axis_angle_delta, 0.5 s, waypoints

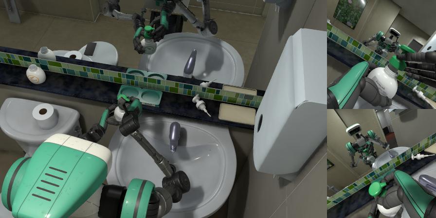R 497 -11 1178, 48 72 -50, 80 -60 -10, 25, tips 16 29 125, 22 62 126, 4 76 128, -12 95 122, -27 94 107. L 501 -5 1079, 53 -81 -27, -85 -50 -17, 78, tips 14 0 125, 21 -97 127, 4 -89 125, -12 -91 122, -27 -92 108. Base. Camera -324 -346 2310, 58 11 -80, 20 -98 1

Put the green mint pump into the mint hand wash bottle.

right position: 0.1 0.0 -1.4; gripper: 1.0; thumb: 0.0 1.3 -0.4; index: 0.0 -0.6 -0.2; middle: -0.1 -0.7 -0.2; ring: 0.0 0.0 0.0; little: 0.0 0.1 -0.1
left position: 0.0 0.0 0.0; gripper: 6.3; thumb: 0.3 -3.9 -0.4; index: 0.0 1.5 0.2; middle: 0.1 1.0 -0.1; ring: 0.0 0.0 0.0; little: 0.0 -0.2 0.0
base: 0.0 0.0 0.0
